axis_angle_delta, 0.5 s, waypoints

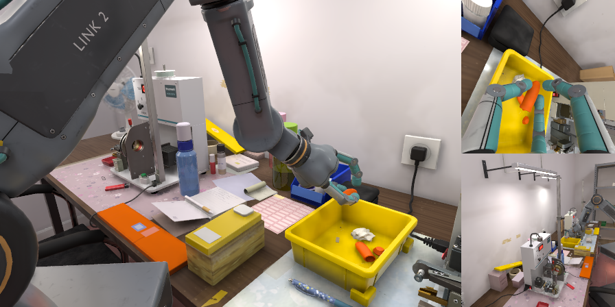R 529 374 128, 76 21 -61, 52 -77 38, 22, tips 0 -20 146, 15 9 145, -16 12 146. Camera 292 -183 406, -1 95 -32, 100 0 -5

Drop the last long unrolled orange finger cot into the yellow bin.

position: 6.0 -1.8 -6.7; rotation: -0.24 -0.92 -0.30 2.2; gripper: 0.7; thumb: 0.0 0.2 -0.1; index: 0.1 0.0 0.0; middle: 0.2 -0.3 -0.1
